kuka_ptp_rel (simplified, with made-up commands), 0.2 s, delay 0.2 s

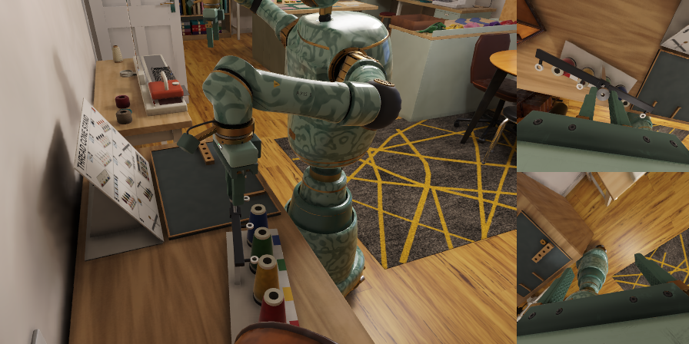R joints 157 75 -122 115 -118 137 -172, 360 -385 335, 0 0 -100, -34 -94 0, 110. L joints 117 70 -97 71 139 -130 54, 476 549 267, 0 0 -100, 11 -99 0, 23. Torso joints 325. Base. Camera 581 1083 666, -23 -81 -54, -96 26 1

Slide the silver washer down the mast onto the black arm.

L: PTP_REL {A1 -0.19, A2 -0.09, A3 0.03, A4 -0.12, A5 -0.18, A6 0.27, A7 -0.20}
L: GRIP(0.0)
